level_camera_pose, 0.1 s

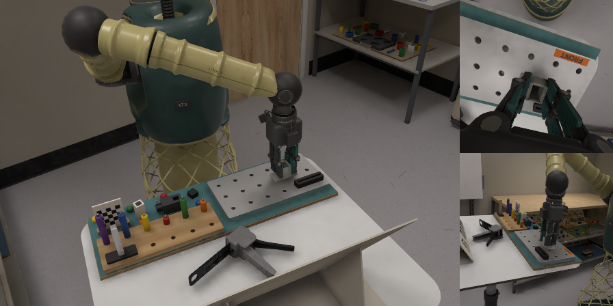R 106 717 918, 1 100 -2, 92 0 40, 29. Camera 785, -3 59 81, 100 6 0
R526679479501600498592500540029

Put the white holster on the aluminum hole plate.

R527681479501600498592500540015
